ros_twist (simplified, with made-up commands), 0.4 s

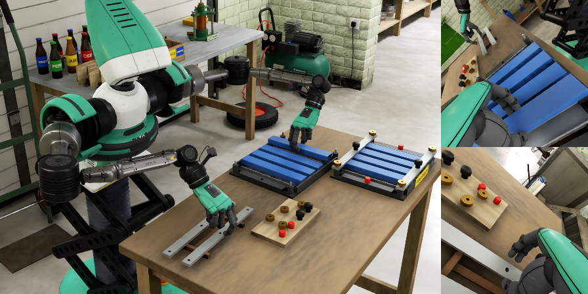R 540 -97 42, 0 0 -100, 100 4 0, 34, tips 15 22 124, 23 72 126, 6 71 125, -10 40 66, -22 39 60. L 477 440 57, 2 0 -100, 3 100 1, 30, tips 16 -24 124, 24 -69 125, 7 -69 125, -10 -43 56, -22 -42 51. Base. Camera 1317 -1119 940, -54 71 -45, 80 60 0

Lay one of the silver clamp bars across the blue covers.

right_twist: {linear: {x: -0.001, y: -0.002, z: -0.040}, angular: {x: 0.00, y: 0.00, z: 0.00}}
right_gripper: {position: 0.022}
right_thumb: {thumb_x: 0.000, thumb_y: 0.016, thumb_z: 0.000}
right_index: {index_x: 0.000, index_y: -0.015, index_z: -0.003}
right_middle: {middle_x: 0.000, middle_y: -0.013, middle_z: 0.000}
right_ring: {ring_x: 0.000, ring_y: 0.000, ring_z: 0.000}
right_little: {little_x: 0.000, little_y: 0.000, little_z: 0.000}
left_twist: {linear: {x: -0.004, y: 0.000, z: -0.016}, angular: {x: 0.00, y: -0.03, z: 0.01}}
left_gripper: {position: 0.015}
left_thumb: {thumb_x: 0.000, thumb_y: 0.000, thumb_z: 0.000}
left_index: {index_x: 0.000, index_y: 0.000, index_z: 0.000}
left_middle: {middle_x: 0.000, middle_y: 0.000, middle_z: 0.000}
left_ring: {ring_x: 0.000, ring_y: 0.000, ring_z: 0.000}
left_little: {little_x: 0.000, little_y: 0.000, little_z: 0.000}
cmd_vel: {linear: {x: 0.000, y: 0.000}, angular: {z: 0.000}}
